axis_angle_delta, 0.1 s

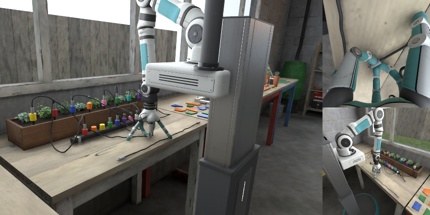R 347 -35 2, 0 0 -100, 78 -62 0, 9, tips 0 -12 132, 105 -34 136, 7 11 133, -7 11 133, -105 -34 136. Base. Camera -383 826 455, 59 -77 -25, -78 -62 5

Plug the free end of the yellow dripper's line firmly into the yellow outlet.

position: 0.0 0.0 0.3; rotation: 0.17 -0.97 -0.17 0.1; gripper: 0.0; thumb: 0.0 0.9 -0.6; index: -0.5 0.2 0.3; middle: -0.5 -0.8 -0.6; ring: 0.5 -0.7 -0.6; little: 0.5 0.2 0.4
base: 0.0 0.0 0.0
